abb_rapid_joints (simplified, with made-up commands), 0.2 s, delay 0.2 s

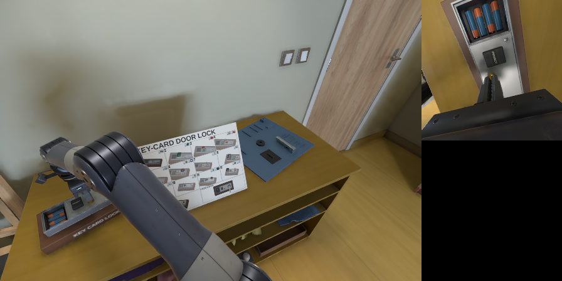R joints -23 60 48 0 73 -71, 621 242 109, -1 0 -100, 100 8 -1, 5. Torso joints 478. Base. Camera 13 107 734, 64 -43 -64, -55 -83 0
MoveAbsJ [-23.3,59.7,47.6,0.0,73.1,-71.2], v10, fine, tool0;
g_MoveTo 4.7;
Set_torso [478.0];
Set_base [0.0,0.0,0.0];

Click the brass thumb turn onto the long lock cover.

MoveAbsJ [-23.3,60.0,48.1,0.0,72.4,-71.2], v20, fine, tool0;
g_MoveTo 0.0;
